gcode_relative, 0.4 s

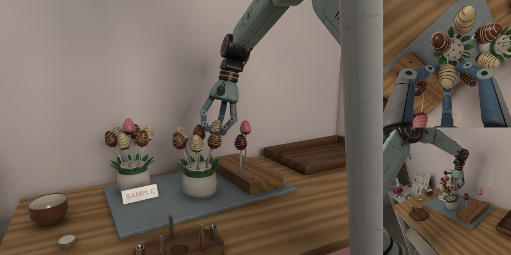R 550 65 212, 0 29 -96, 92 38 11, 37, tips 0 -26 146, 24 14 146, -22 13 146. Base. Camera -235 445 415, 91 -35 -22, -37 -93 -5

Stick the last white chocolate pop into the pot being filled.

G91 G1 X-0.2 Y5.8 Z-17.9 A0.0 B0.0 C0.0 S22.2
